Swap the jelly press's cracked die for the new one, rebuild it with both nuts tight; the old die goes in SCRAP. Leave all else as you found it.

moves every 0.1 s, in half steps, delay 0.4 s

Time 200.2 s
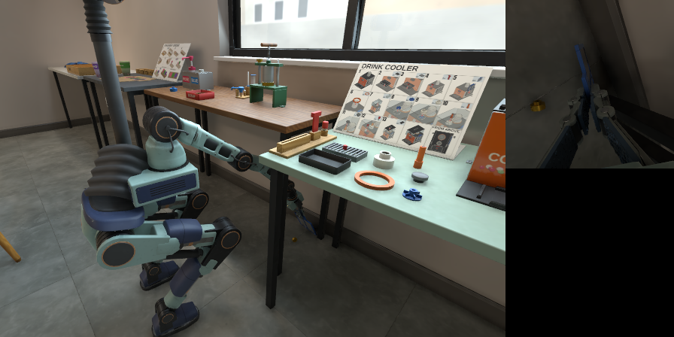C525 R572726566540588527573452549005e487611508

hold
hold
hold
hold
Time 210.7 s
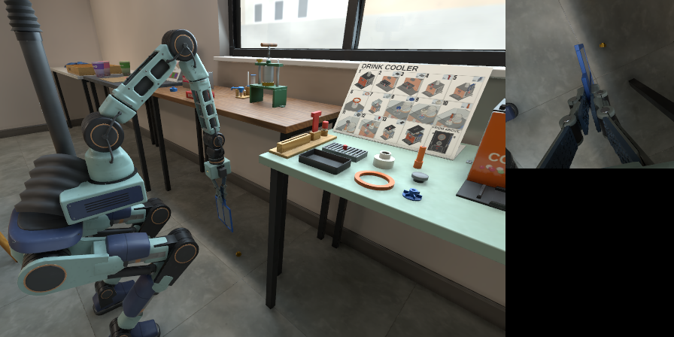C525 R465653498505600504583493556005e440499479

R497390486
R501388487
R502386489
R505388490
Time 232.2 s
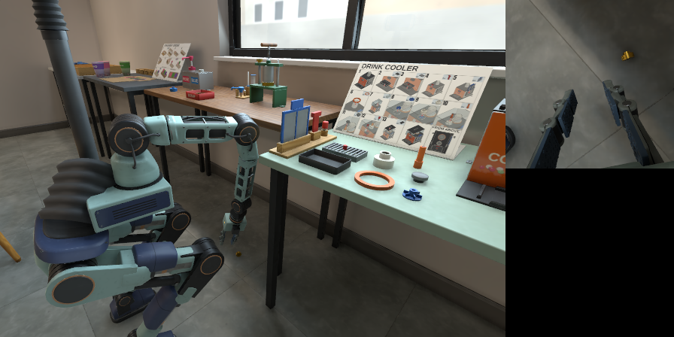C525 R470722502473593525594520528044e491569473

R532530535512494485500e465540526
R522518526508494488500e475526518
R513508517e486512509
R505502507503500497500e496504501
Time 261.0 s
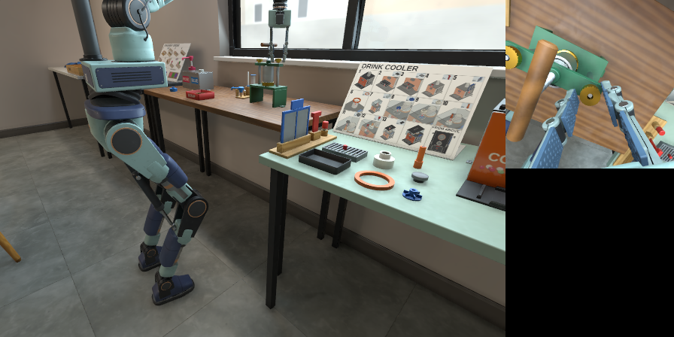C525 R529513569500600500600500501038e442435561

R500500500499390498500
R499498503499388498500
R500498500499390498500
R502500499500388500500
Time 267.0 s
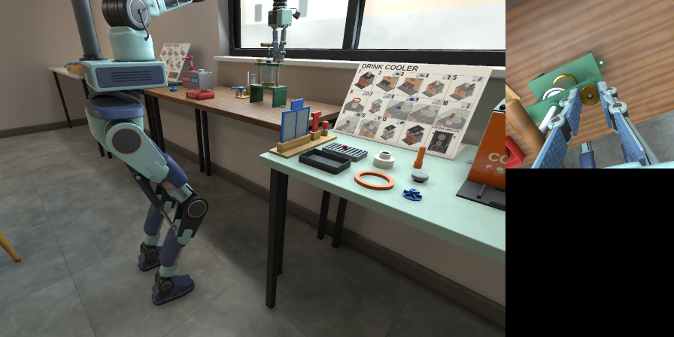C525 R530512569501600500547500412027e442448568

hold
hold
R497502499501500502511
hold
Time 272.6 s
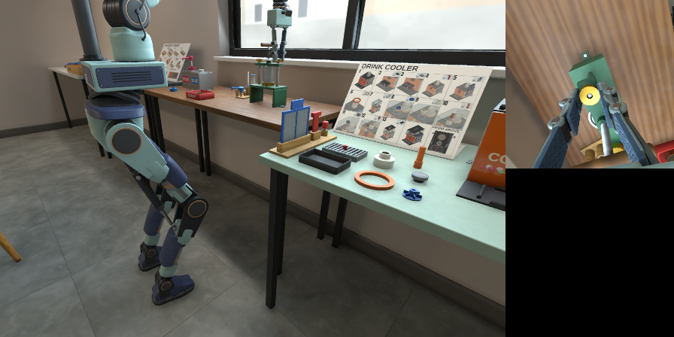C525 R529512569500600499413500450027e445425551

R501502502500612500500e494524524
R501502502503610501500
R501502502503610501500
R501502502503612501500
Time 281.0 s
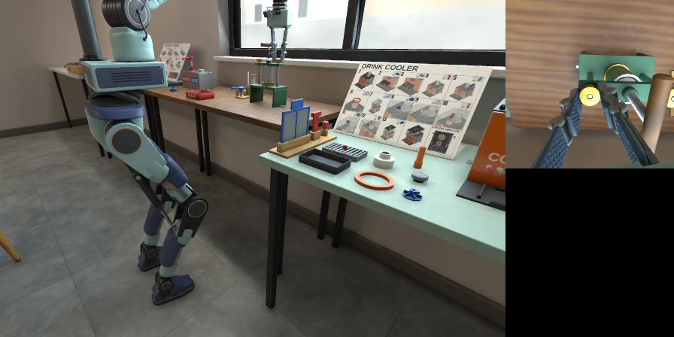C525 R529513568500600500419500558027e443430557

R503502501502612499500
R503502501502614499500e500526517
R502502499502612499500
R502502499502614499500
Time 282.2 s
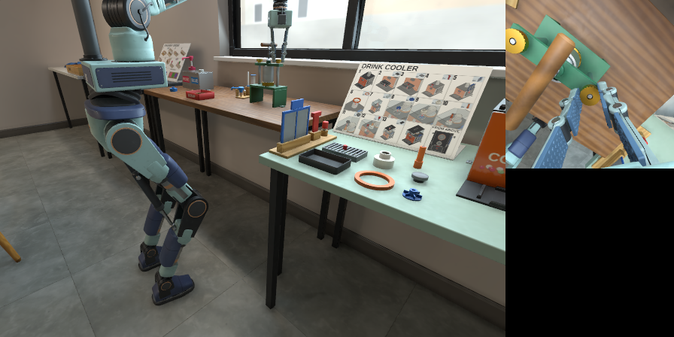C525 R529513569500600500600500501027e442443566

R499504498500608500500
R499504498500582500500
R499504498500556500500
R499504498500528500500
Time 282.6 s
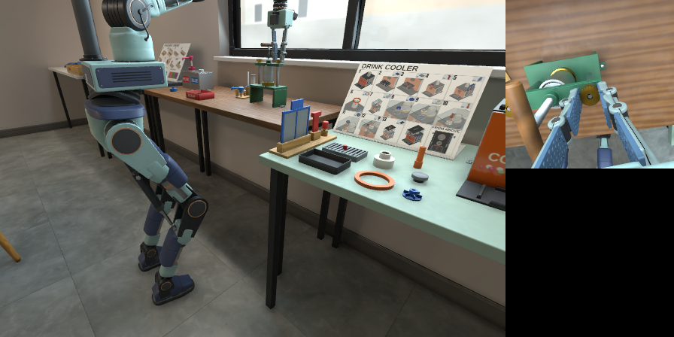C525 R530513569500600500567500426027e442447567

R497502499500510500500
hold
hold
R499502498500498500511
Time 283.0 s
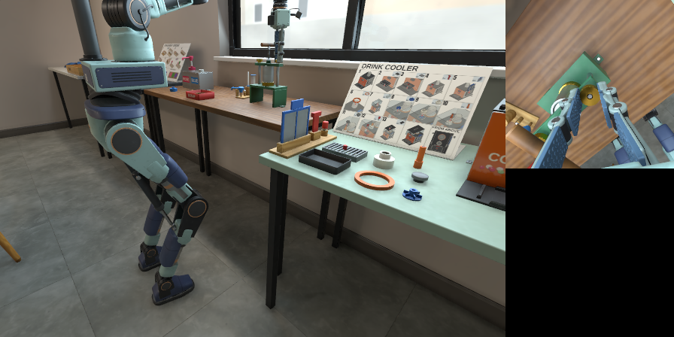C525 R530513569500600499519499402027e442450568

hold
R500502500
hold
R498500501500496500500
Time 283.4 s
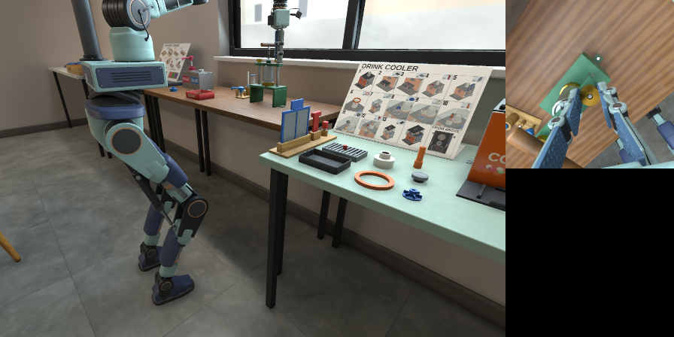C525 R530513569500600499517499401027e442450568

R500500500500480500500
R500500500500460500500
R500500500500430500500
R500500500500404500500
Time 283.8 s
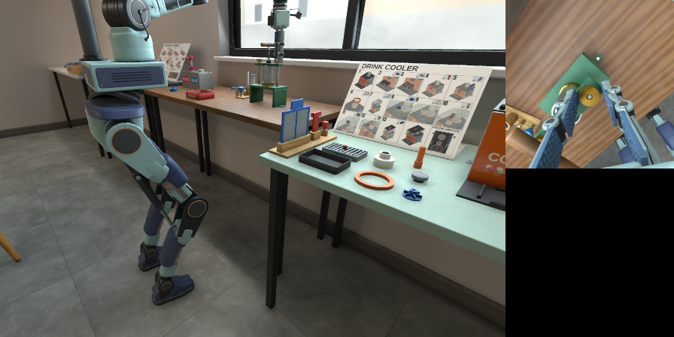C525 R530513569500600499518499402038e442450568

R500500500500392500500e500490496
R500500500500388500500
R500500500499388498500
R500498500499390498500
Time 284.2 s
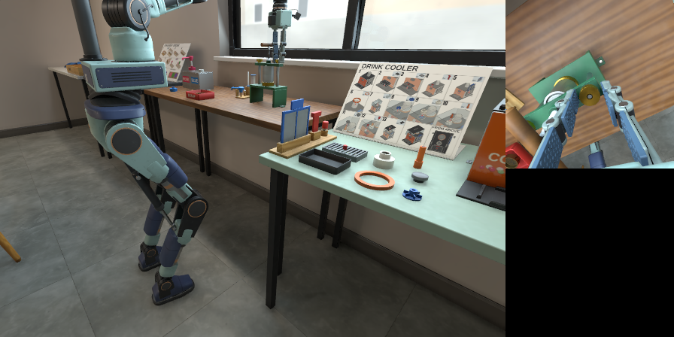C525 R530513569500600500555500416038e442449568

R500498500498388501500
R502500499498390501500
R500500500499388498500
R498498501499390498500
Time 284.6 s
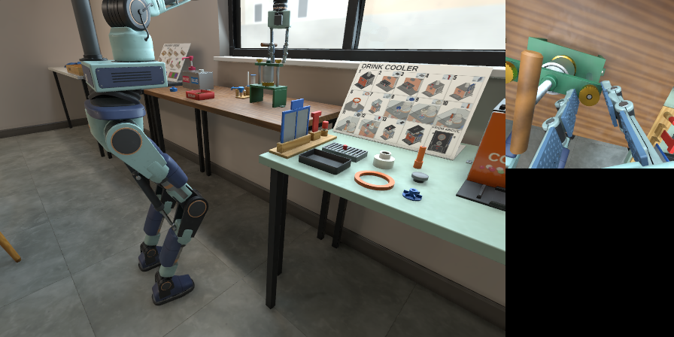C525 R529513569500600500599500484038e442445567

R498500501499388498500e500484494
R502500499500388500500
R500500500500388500500
R500498500499388498500
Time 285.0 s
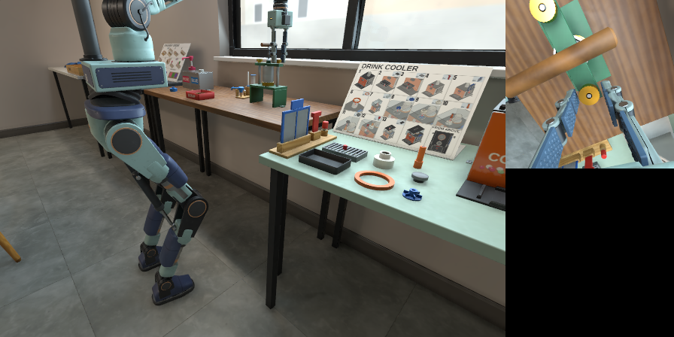C525 R530513569500600500578500562038e442441564

R500500500499388498500
R500500500500388500500
R500500500500390500500
R500498500499388498500
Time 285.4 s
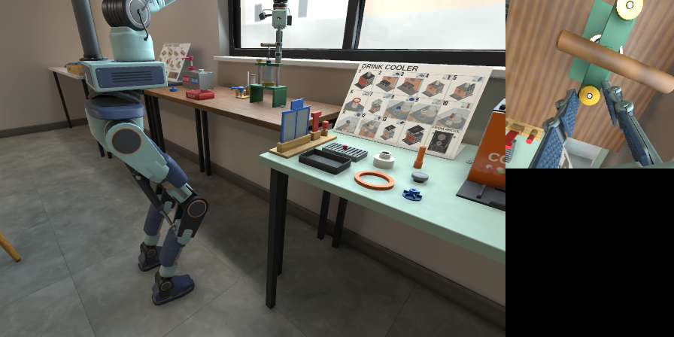C525 R529513569500600500506500600038e442437562

R500500500499388498500
R500500500497390499500e504486488
R501500502497388499500
R500500500500388500500
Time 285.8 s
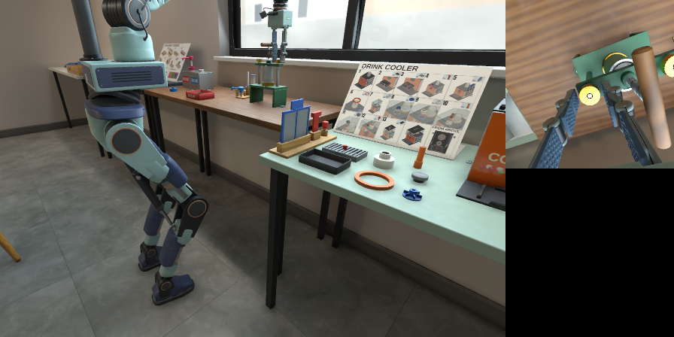C525 R529513569500600500430500571038e443432559

R499498498500390500500
R500498500500388500500
R500500500500388500500
R502500499499392498500
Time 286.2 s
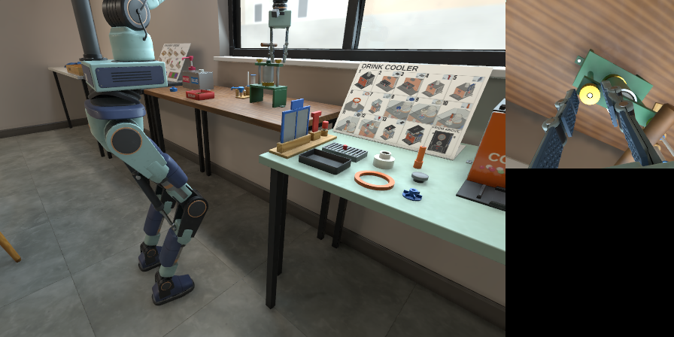C525 R529513569500600499400500497038e444429555

R500500500499416498500
R499498503500444500500
R500500500500472500500
hold
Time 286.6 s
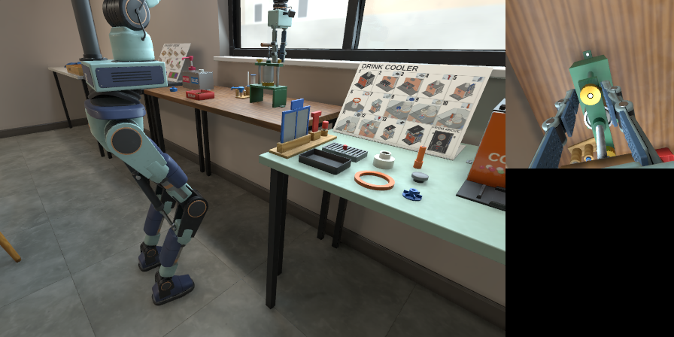C525 R530513569500600500436500423038e446425550

hold
R500500500500500500462
hold
R500500500
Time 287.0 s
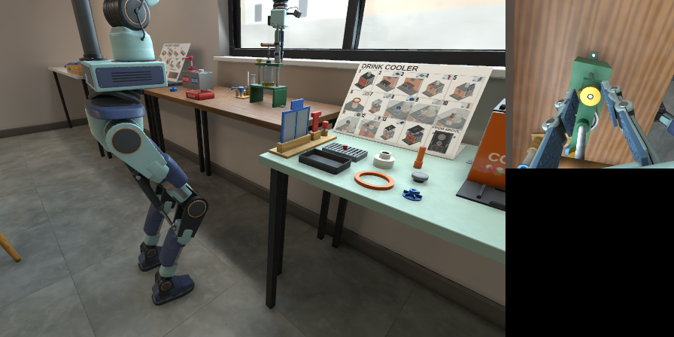C525 R530513569500600500467500406038e446423548

hold
hold
hold
R501500502500504500500
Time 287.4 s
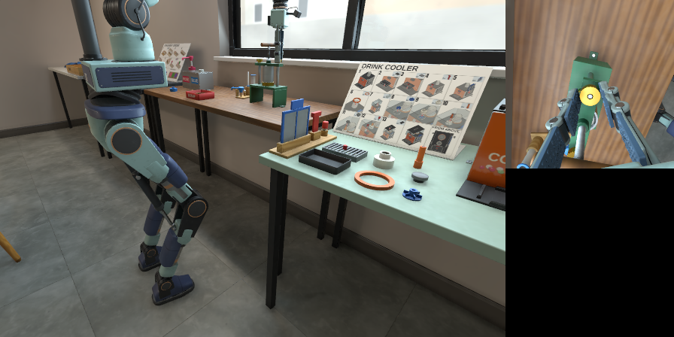C525 R530513569500600500467500406028e446422548

R501500502500520500500
R501500502500540500500
R501500502501570502500
R501500502501598502500
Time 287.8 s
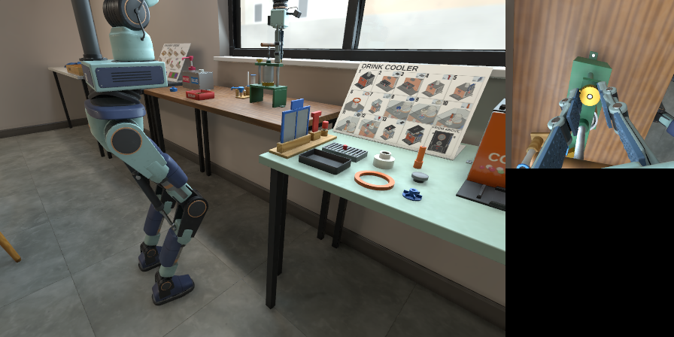C525 R530513569500600500467500406027e446422548

R501500502501610502500e491522527
R501500502500612500500
R501500502500612500500
R501502504500614500500
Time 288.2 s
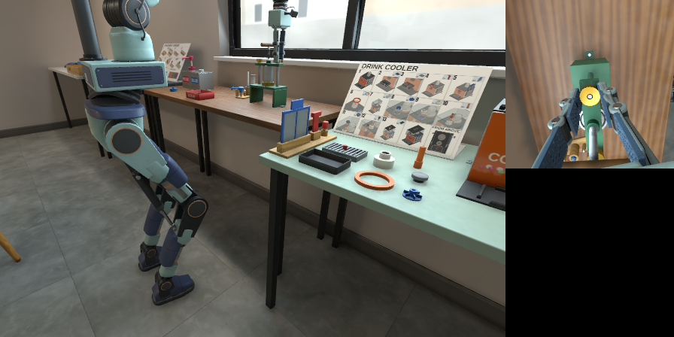C525 R530513568500600500433500426027e446424549

R501502504500612500500
R501502504503610501500
R503502503503612501500
R503502503500612500500
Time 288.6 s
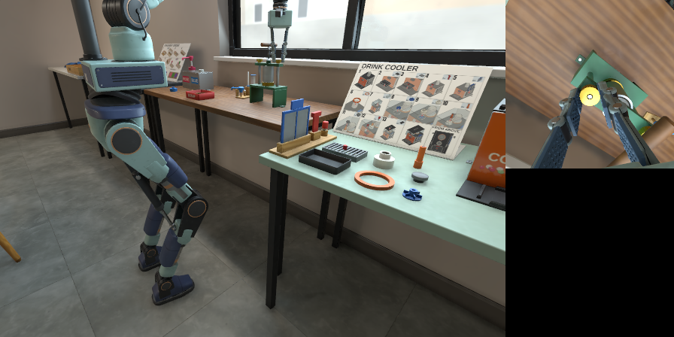C525 R529513568500600500400500500027e444428555

R503502503500614500500
R503502501502612499500
R503502501502614499500
R503502501502614499500
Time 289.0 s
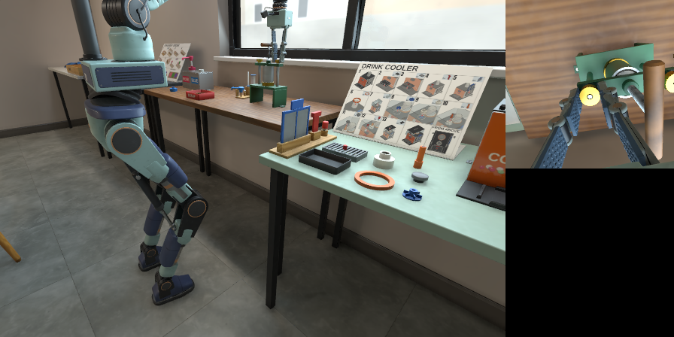C525 R529513568500600500432500574027e443432558

R504502500502612499500e501526515
R504502500502612499500
R504502499502612499500
R502502499502612499500
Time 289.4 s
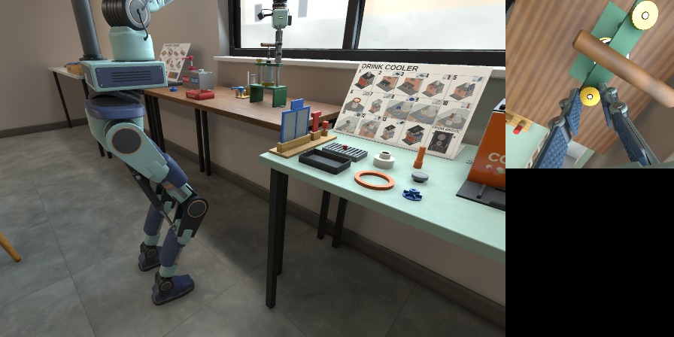C525 R529513569500600499510501600027e442436562

R502502499502612499500
R502502499502612499500
R501502497502612499500
R501504497500612500500
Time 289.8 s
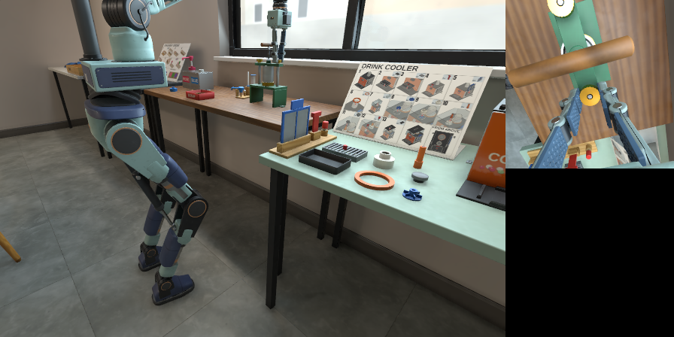C525 R529513569500600499580500560027e442441564

R501504497500610500500e500524511
R499504498500610500500
R499504498500612500500
R499504498501610502500
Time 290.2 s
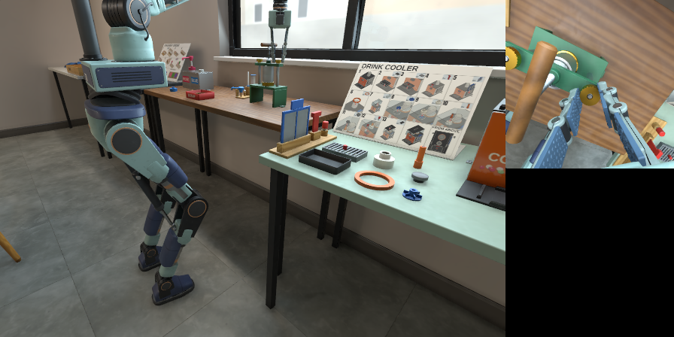C525 R530513569500600500598500480027e442444566

R500504500501586502500
R500502500500560500500
R500502500500530500500
R500500500500510500500
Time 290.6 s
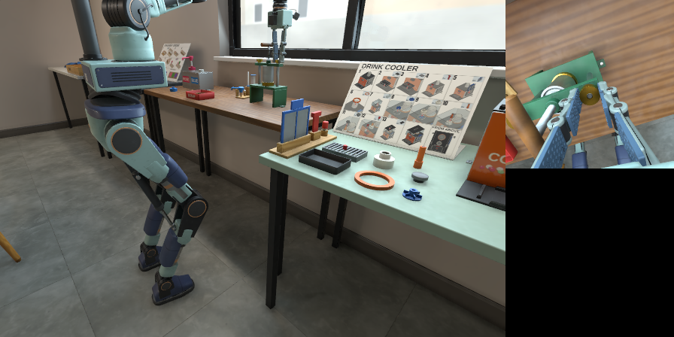C525 R530513569501600500553500415029e442448568

hold
hold
R500500500500502500513
hold
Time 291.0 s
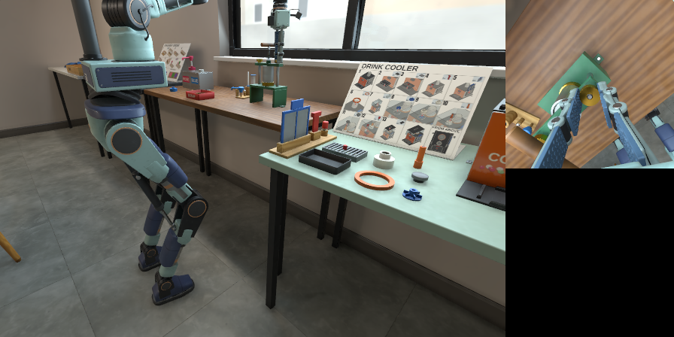C525 R530513569500600500520500402027e442450568

hold
hold
R500488500
R500468500
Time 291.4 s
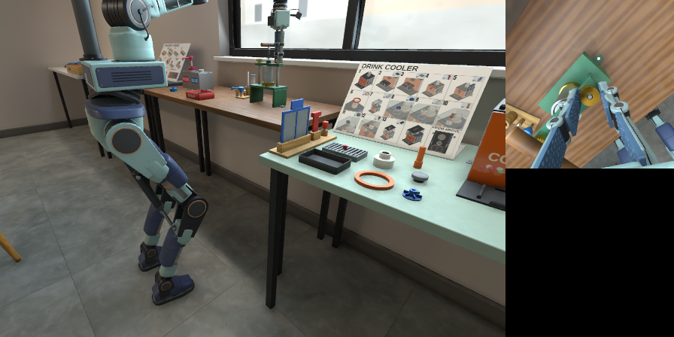C525 R530513569500600500519500402035e442450568

R497448497500490500500
R493438494500472500500
R486438486500448500500e492468490
R476446477500422500500
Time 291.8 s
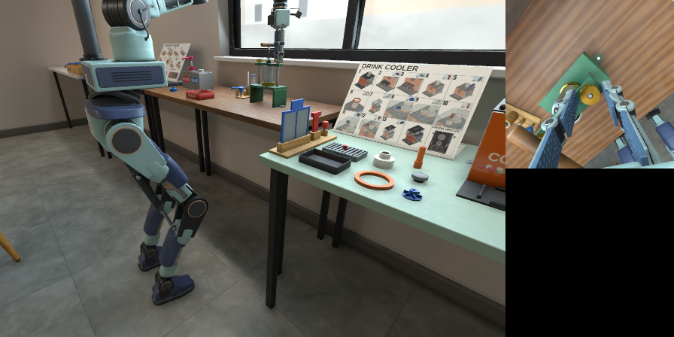C525 R530511569500600500519500402040e442449568

R462462465498412501500
R450478457498416501500
R438490453498436501530
R423494454498464501500
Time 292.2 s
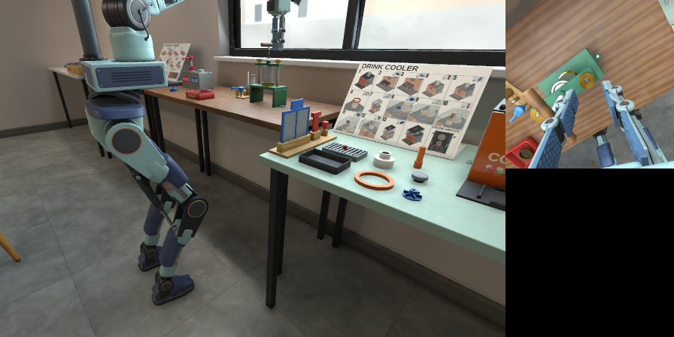C525 R527499567501600500546500411040e441443566

R419494464498484501500
R423492475
R444492487
R473496495
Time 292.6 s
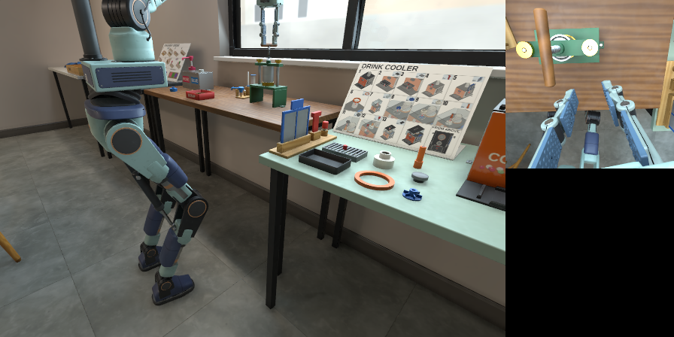C525 R516494557500600500585500447044e431434566

hold
hold
hold
hold
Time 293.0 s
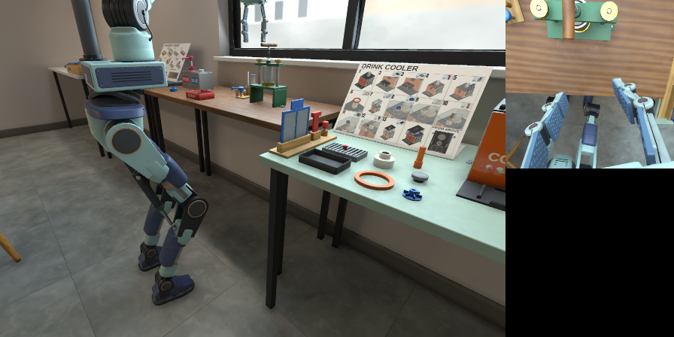C525 R501493553501600500587500451070e415428568

hold
hold
hold
hold
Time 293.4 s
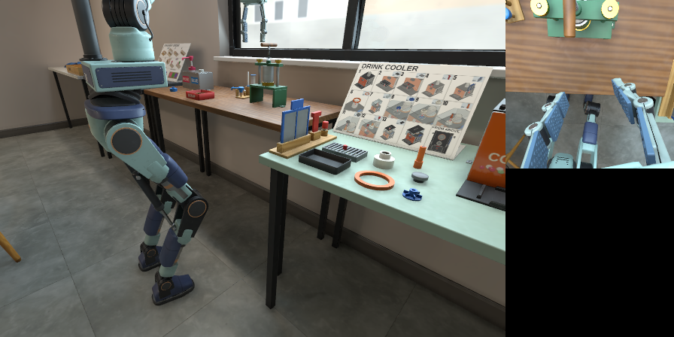C525 R501493553500600500587500451070e415428568

hold
hold
hold
hold
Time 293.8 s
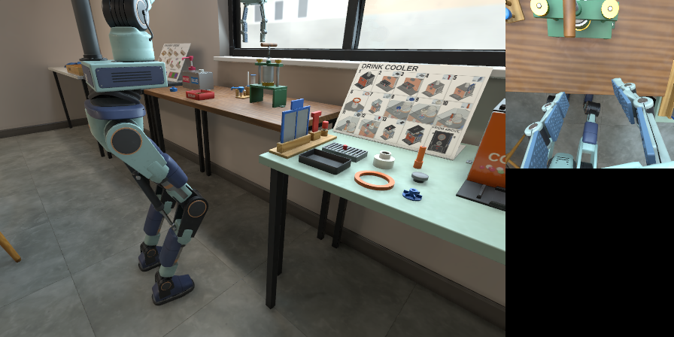C525 R501493553500600500587500451070e415428568

hold
hold
hold
hold
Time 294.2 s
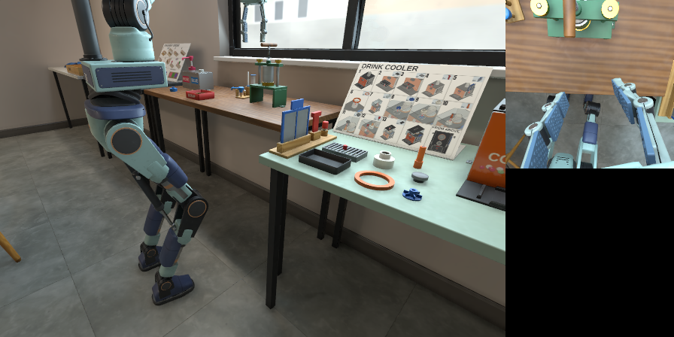C525 R501493553500600500587500451070e415428568

done
